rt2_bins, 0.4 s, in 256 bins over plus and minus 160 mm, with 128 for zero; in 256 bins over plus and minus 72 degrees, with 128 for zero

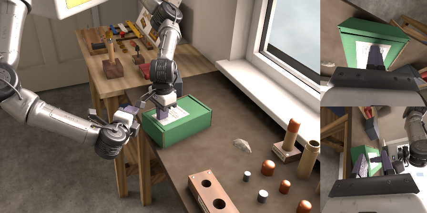R 450 -245 134, -28 94 -20, 11 23 97, 36. L 503 -136 87, 0 0 -100, -91 42 0, 0. Base. Camera 952 -883 738, -43 70 -58, 86 52 -1

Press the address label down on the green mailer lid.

0 128 128 128 128 128 128 156 128 128 171 128 128 128 157 128 128 128
